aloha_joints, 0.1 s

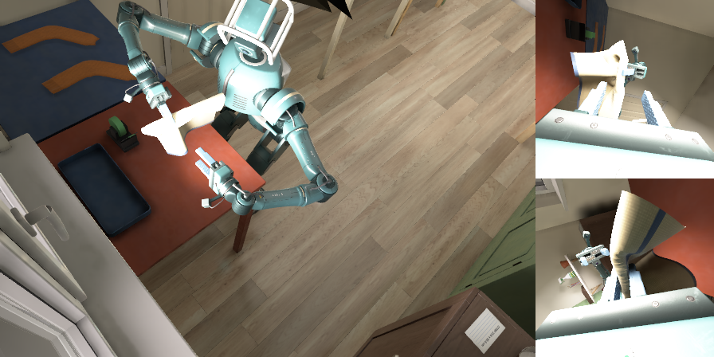R joints 111 41 -93 109 -47 39 -115, 419 35 265, 5 86 -50, -9 -50 -86, 15. L joints 68 75 -59 101 -9 64 -169, 429 211 273, 3 -100 1, -1 1 100, 63. Torso joints 252. Base. Camera 858 762 1331, -44 -29 -85, -73 66 16
[1.183, 1.303, -1.028, 1.767, -0.152, 1.114, -2.946, 0.57, 1.940, 0.708, -1.615, 1.899, -0.817, 0.689, -2.005, 0.14, 0.252, 0.000, 0.000, 0.000]

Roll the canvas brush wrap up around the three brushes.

[1.200, 1.276, -1.022, 1.586, -0.158, 1.270, -2.947, 0.60, 2.163, 0.577, -1.746, 1.810, -0.840, 0.876, -1.662, 0.00, 0.251, 0.000, 0.000, 0.000]
